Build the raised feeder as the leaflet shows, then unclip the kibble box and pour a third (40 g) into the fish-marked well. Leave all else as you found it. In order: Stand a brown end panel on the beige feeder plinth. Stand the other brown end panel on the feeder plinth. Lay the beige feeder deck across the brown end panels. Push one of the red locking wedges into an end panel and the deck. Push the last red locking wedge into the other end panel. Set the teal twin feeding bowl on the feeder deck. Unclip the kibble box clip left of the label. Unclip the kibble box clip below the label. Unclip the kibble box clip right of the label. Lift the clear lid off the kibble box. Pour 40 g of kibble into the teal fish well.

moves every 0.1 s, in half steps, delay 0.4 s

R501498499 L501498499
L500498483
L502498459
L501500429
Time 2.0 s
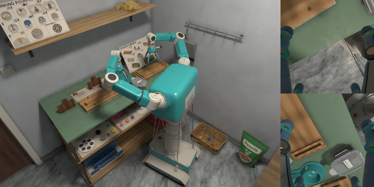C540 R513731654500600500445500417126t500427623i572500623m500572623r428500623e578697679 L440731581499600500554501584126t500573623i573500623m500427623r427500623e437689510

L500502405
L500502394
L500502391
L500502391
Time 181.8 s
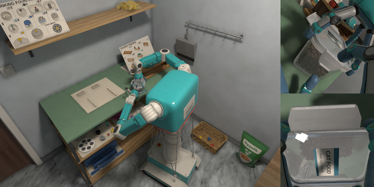C540 R479776618500600500588500548126t500427622i575500621m500573622r424500621e543723651 L473779598525513596503401512044t500529611i596500609m500471611r404500609e444783477

Rt499526505i439497501m496465505r564497501
Rt499526505i439497501m496465505r564497501 L501496501
Rt499526505i439497501m496465505r564497501 L503496503
Rt499526505i439497501m496465505r564497501 L503496506
Rt499526505i439497501m496465505r564497501 L503498509
Rt499526505i439497501m496465505r564497501 L504498510
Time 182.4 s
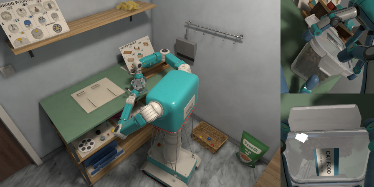C540 R479776617500600500588500548126t500427622i575500621m500573621r424500621e543723651 L473779600525510596502400509044t500529611i596500609m500471611r404500609e444783479

Rt499526505i439497501m496465505r564497500 L504496510
Rt499526505i439497501m496465505r564497500 L504496510
Rt499526505i439497501m496465505r564497500 L504498510
R501496499t499526505i439497501m496465505r564497500 L501496499
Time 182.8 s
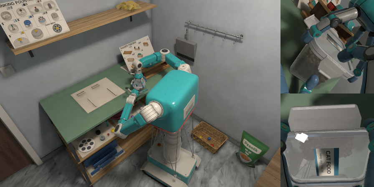C540 R479776617500600500588500548126t500427622i575500621m500573621r424500621e543723651 L473779601525510596502400509044t500529611i596500609m500471611r404500609e445783480

Rt499526505i439497501m496465505r564497500 Lm500499502
Rt499526505i439497501m496466505r565497500
Rt499526505i439497501m496466505r565497500 L501498499
Rt499526505i439497501m496466505r565497500
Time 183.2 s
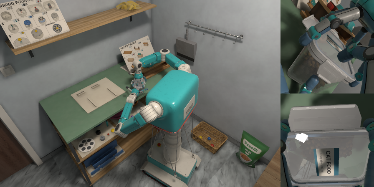C540 R479776618500600500588500548126t500427622i575500621m500573621r424500621e543723651 L474779603525510596502400510044t500529611i596500609m500472610r404500609e445783482

Rt499526505i439497501m496466505r565497500
Rt499526505i439497501m496466505r565497500 Lt500499500m500503500
Rt499526505i438497501m496466505r565497500 Lt500497500m500505500
Rt499526505i438497501m496466505r565497500
Rt499526505i438497501m496466505r565497500 Lt500494500m500505500
Rt499526505i438497501m496466505r565497500 Lm500504500
Rt499526505i438497501m496466505r565497500 Lt500496500m500504500
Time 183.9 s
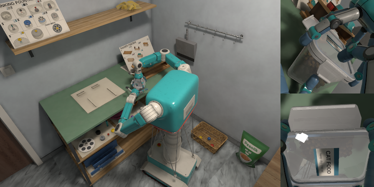C540 R479776618500600500588500548126t500427622i575500621m500573621r424500621e543723651 L474779603525510596502400510044t500529611i596500609m500472611r404500609e445783482

Rt499526505i438497501m496466505r565497500 Lt500497500m500504500
Rt499526505i438497501m496466505r565497500 Lt500501500m500504501
Rt499526505i438497501m496467505r565497500 Lt500502500m500504501
Rt499526505i438497501m496467505r565497500 L503498500m500504501
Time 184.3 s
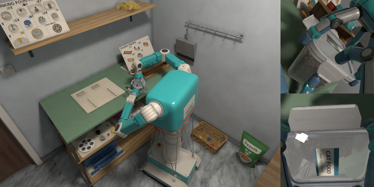C540 R479776618500600500588500548126t500427622i575500621m500573621r424500621e543723651 L474779603525510596502400510033t500523611i596500609m500477611r404500609e445783481

Rt499526505i438496501m496467505r565497500 Lm500504501
Rt499526505i438496501m496467505r565497500 Lm500505500
Rt499526505i438496501m496467505r565497500 Lt500492497i499500501m500508495r501500500
Rt499526505i438496501m496467505r565497500 Lt500485492i495500504m500517487r503500502
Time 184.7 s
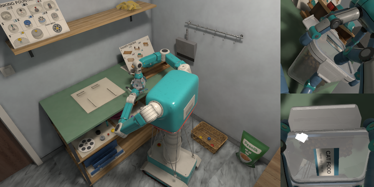C540 R479776618500600500588500548126t500427622i575500621m500573621r424500621e543723651 L474779603525510596502400510028t500523611i596500609m500481611r404500609e445783481

Rt499526505i438496501m496467505r566497500 Lt500481487m500523479r505500504
Rt499526505i438496501m496467505r566497500 Li495500504r505500504
Rt499526505i438496501m496467505r566497500 Lt500482488i495500504m500524481r504500503
Rt499526505i439496501m496467505r566496500 Lt500484490i495500504m500517488
Rt499526505i439496501m496467505r566496500 Li494500504r502500501
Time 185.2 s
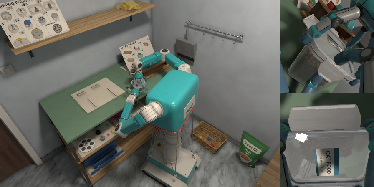C540 R479776618500600499588500548126t500427622i575500621m500573621r424500621e543723651 L474779603525510596502400510024t500522611i595500610m500484610r407500611e445783481

Rt499526505i439496501m496467505r566496500 Lt500484488i494500504
Rt499526505i439496501m496467505r566496500 Li494500504m500517486
Rt499526505i439496501m496467505r566496500 L501502499491500503500i494500503
Rt499526505i439496501m496467505r566496500 L501502496483500505500
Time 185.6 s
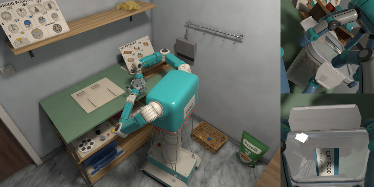C540 R479776617500600499588500548126t500427622i575500621m500573621r424500621e543723651 L474778603525509596502400509013t500518610i589500615m500491605r414500617e445783482

Rt499526505i439496501m496467505r566496500 L500502494477500505500
Rt499526505i439496501m496467505r566496500 L502502493477500505500t500486489i498500501m500515489r496500498
Rt499526505i439496501m496467505r566496500 L500494492t500494496i501500500m500506497r499500499
Rt499526505i439496501m496467505r566496500 L500488489493500501500t500500499m500500501r501500500
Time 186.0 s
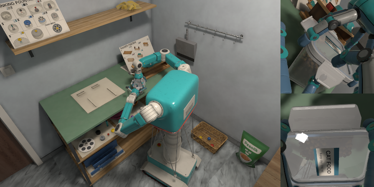C540 R479776617500600499588500548126t500427622i575500621m500573621r424500621e543723651 L474778603525511596503401510013t500518610i582500619m500491606r419500620e445783482

Rt499526505i439496501m496468505r566496500 L499488487t500501499m500498500r501500501
Rt499526505i438496501m496468505r566496500 L499490487t500503499m500497499
Rt499526505i438496501m496468505r566496500 L499492484m500497499r499500500
Rt499526505i438496501m496468505r566496500 L497492483t500501500i503500498m500495500r498500499
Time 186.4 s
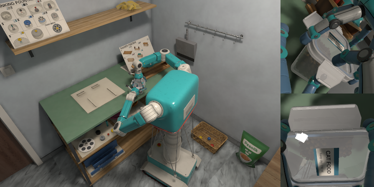C540 R479776617500600499587500549126t500427622i575500621m500573621r424500621e543723651 L473778601524523594506403523014t500519612i579500620m500491607r418500619e443780483

Rt499526505i438496501m496468505r566496500 L497488483m500496501
Rt499526505i438496501m496468505r566496500 L497486486
Rt499526505i438496501m496468505r566496500 L499484490
Rt499526505i438496501m496468505r566496500 L500486492
